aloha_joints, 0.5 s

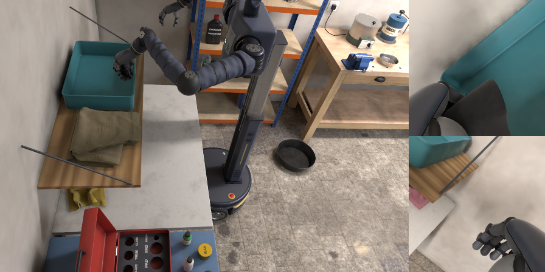R joints 14 120 -48 127 52 -10 55, 394 -441 1195, 9 1 -100, 99 10 9, 55, tips 15 12 124, 21 82 125, 4 82 125, -13 82 122, -27 84 109. L joints 87 35 -84 98 55 -79 65, 615 121 1252, 0 0 -100, -100 -1 0, 12, tips 18 -34 123, 21 -61 125, 4 -61 125, -13 -58 122, -28 -59 109. Torso joints 931. Base. Camera 493 1382 2204, -16 -66 -73, -99 10 13
[1.523, 0.615, -1.458, 1.711, 0.966, -1.375, 1.135, 0.13, 0.018, -0.034, 0.123, 0.021, -0.061, 0.125, 0.004, -0.061, 0.125, -0.013, -0.058, 0.122, -0.028, -0.059, 0.109, 0.245, 2.100, -0.841, 2.214, 0.904, -0.174, 0.957, 0.57, 0.015, 0.012, 0.124, 0.021, 0.082, 0.125, 0.004, 0.082, 0.125, -0.013, 0.082, 0.122, -0.027, 0.084, 0.109, 0.931, 0.000, 0.000, 0.000]

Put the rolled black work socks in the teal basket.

[1.506, 0.494, -1.451, 1.347, 0.988, -1.230, 0.929, 0.00, 0.016, -0.043, 0.120, 0.021, -0.055, 0.123, 0.004, -0.059, 0.124, -0.012, -0.057, 0.122, -0.028, -0.059, 0.109, 0.242, 2.105, -0.839, 2.214, 0.908, -0.171, 0.956, 0.57, 0.015, 0.012, 0.124, 0.021, 0.082, 0.126, 0.004, 0.082, 0.125, -0.013, 0.082, 0.122, -0.027, 0.084, 0.109, 0.930, 0.000, 0.000, 0.000]
